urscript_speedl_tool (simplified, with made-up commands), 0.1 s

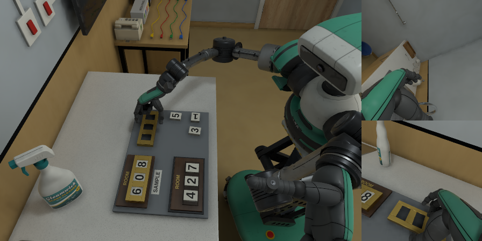R -119 753 642, -1 93 -36, -100 2 7, 49, tips 15 3 124, 15 90 125, 6 44 74, -10 41 66, -21 39 60. L 107 326 104, -98 -8 -20, -17 -30 94, 96, tips 15 12 123, 21 -106 124, 4 -106 125, -13 -107 122, -28 -104 102. Base. Camera 823, 0 76 65, 100 0 0

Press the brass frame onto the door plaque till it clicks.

right: speedl(in_tool([-0.020, 0.011, 0.024, 0.00, 0.00, 0.00]), a=5)
right: rq_move(126)
right: set_thumb([0.000, 0.000, 0.000])
right: set_index([0.000, 0.000, 0.000])
right: set_middle([0.000, 0.000, 0.000])
right: set_ring([0.000, 0.000, 0.000])
right: set_little([0.000, 0.000, 0.000])
left: speedl(in_tool([0.000, 0.000, 0.000, 0.00, 0.00, 0.00]), a=5)
left: rq_move(0)
left: set_thumb([0.000, 0.000, 0.000])
left: set_index([0.000, 0.000, 0.000])
left: set_middle([0.000, 0.000, 0.000])
left: set_ring([0.000, 0.000, 0.000])
left: set_little([0.000, 0.000, 0.000])
set_base([0.000, 0.000, 0.00])
